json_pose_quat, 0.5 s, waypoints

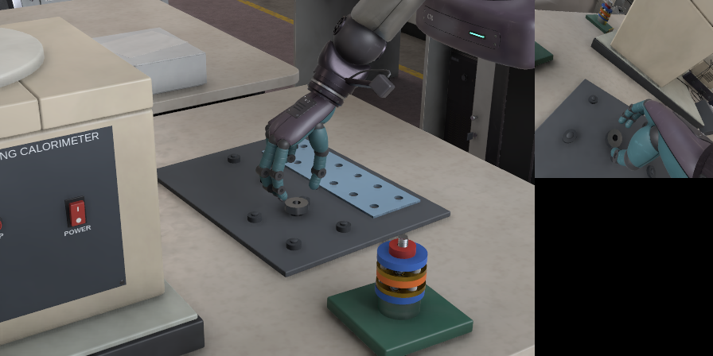R 469 75 56, 0 0 -100, 100 0 0, 44, tips 15 17 124, 24 76 126, 6 77 125, -10 40 66, -21 39 59. Base. Camera 1063 1105 631, -42 -80 -43, -88 47 -1
{"arm": {"position": [0.469, 0.075, 0.056], "rotation": [0.001, -0.706, -0.708, -0.001], "gripper": 0.044, "thumb": [0.015, 0.017, 0.124], "index": [0.024, 0.076, 0.126], "middle": [0.006, 0.077, 0.125], "ring": [-0.010, 0.040, 0.066], "little": [-0.021, 0.039, 0.059]}, "base": [0.000, 0.000, 0.000]}

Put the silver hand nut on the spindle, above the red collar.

{"arm": {"position": [0.468, 0.075, 0.031], "rotation": [0.000, -0.612, -0.791, 0.002], "gripper": 0.034, "thumb": [0.015, 0.022, 0.124], "index": [0.024, 0.070, 0.126], "middle": [0.006, 0.072, 0.125], "ring": [-0.010, 0.041, 0.066]}}
